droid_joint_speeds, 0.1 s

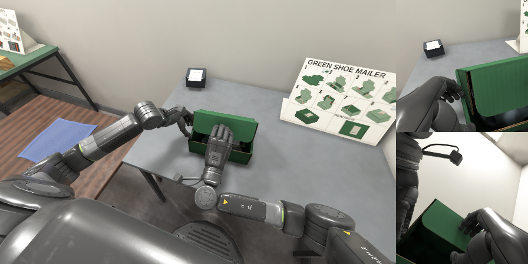R joints 42 8 -98 98 -65 -93 95, 423 87 154, 92 9 -37, 37 2 93, 44, tips 15 17 124, 21 77 126, 3 76 125, -12 77 121, -28 78 109. L joints 17 49 -26 117 42 -59 61, 455 205 103, 6 -50 -87, -98 -18 4, 57, tips 16 -11 124, 21 -83 125, 4 -83 126, -12 -83 122, -27 -85 109. Torso joints 320. Base. Head 20 51. Camera 69 27 625, 58 22 -79, 35 -94 -1

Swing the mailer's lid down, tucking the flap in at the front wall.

[-0.06, 0.01, -0.04, -0.01, -0.06, -0.03, 0.03, 0.50, 0.000, 0.000, 0.000, 0.000, 0.000, 0.000, 0.000, 0.000, 0.000, 0.000, 0.000, 0.000, 0.000, 0.000, 0.000, 0.01, -0.01, 0.00, 0.00, -0.01, -0.01, 0.00, 0.57, 0.000, 0.000, 0.000, 0.009, -0.005, -0.001, 0.000, 0.000, 0.000, 0.000, 0.000, 0.000, 0.000, 0.000, 0.000, 0.000, 0.000, 0.000, 0.00, 0.00, 0.00]
